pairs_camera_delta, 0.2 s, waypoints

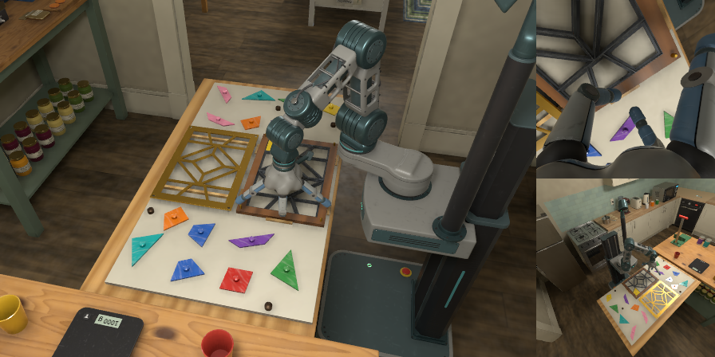R 42 77 1307, 1 71 70, -5 70 -71, 26, tips 0 -22 158, 124 0 138, 0 22 157, -124 0 138. Base. Camera 1894, 0 -72 -70

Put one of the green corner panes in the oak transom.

position x=+2 y=+38 z=-40 rotation rx=-0.5 ry=+4.3 rz=+4.2 grip=-1 thumb thumb_x=+0 thumb_y=+0 thumb_z=+0 index index_x=+0 index_y=+0 index_z=+0 middle middle_x=+0 middle_y=+0 middle_z=+0 ring ring_x=+0 ring_y=+0 ring_z=-1 | base forward=+0 left=+0 turn_left=+0.0
